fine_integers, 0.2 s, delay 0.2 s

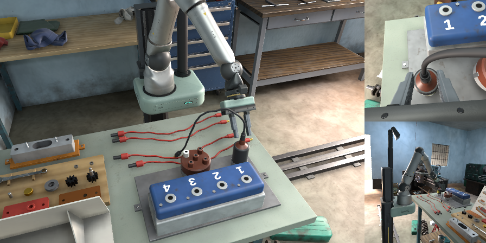R 577 171 154, 64 -2 -77, -3 -100 0, 36. Base. Camera 1272 -255 819, -76 23 -61, 29 96 -1
57718,17097,15439,29446,-466,10613,3625,0,0,0

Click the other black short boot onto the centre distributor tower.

54715,17198,18533,29412,-309,10575,3625,0,14,0
